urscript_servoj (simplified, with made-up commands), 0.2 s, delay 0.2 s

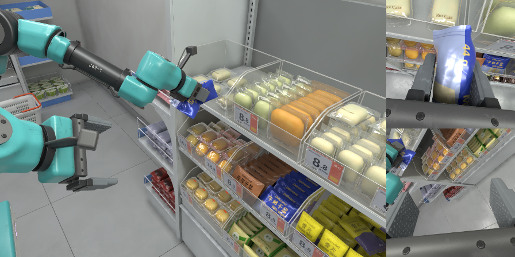R joints -20 -22 141 -68 20 -80, 407 -251 506, 81 15 -56, -26 -77 -58, 94. L joints -26 39 92 -87 36 -88, 778 9 412, 79 6 -61, 9 -100 1, 39. Camera 334 -679 839, 43 70 -57, 85 -52 0
right: servoj([-0.3469, -0.3769, 2.4695, -1.1782, 0.3572, -1.3914])
right: rq_move(0)
left: servoj([-0.4522, 0.6739, 1.6118, -1.5150, 0.6286, -1.5403])
left: rq_move(150)

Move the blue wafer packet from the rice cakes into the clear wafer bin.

right: servoj([-0.3473, -0.3773, 2.4698, -1.1800, 0.3578, -1.3897])
left: servoj([-0.4503, 0.7735, 1.6950, -1.7915, 0.6334, -1.2049])
left: rq_move(152)
